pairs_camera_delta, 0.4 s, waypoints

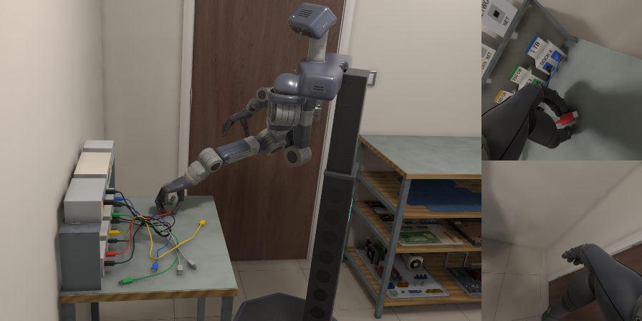R -20 -111 2239, -8 93 36, -95 -18 26, 96, tips 15 -12 123, 21 106 124, 4 106 125, -13 107 122, -28 104 102. L -258 179 1753, -18 97 15, 98 17 13, 25, tips 15 -27 124, 24 -67 125, 6 -66 125, -10 -40 66, -21 -39 59. Base. Camera 834, 8 -93 -36

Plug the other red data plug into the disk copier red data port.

R: position x=+0 y=+0 z=-1 | L: position x=+1 y=+0 z=-1 rotation rx=+0.1 ry=+0.0 rz=+0.0 grip=-11 thumb thumb_x=+0 thumb_y=-7 thumb_z=+0 index index_x=+0 index_y=+6 index_z=+0 middle middle_x=+0 middle_y=+7 middle_z=+0 ring ring_x=+0 ring_y=-1 ring_z=-1 little little_x=+1 little_y=+0 little_z=-1 | base forward=+0 left=+0 turn_left=+0.0
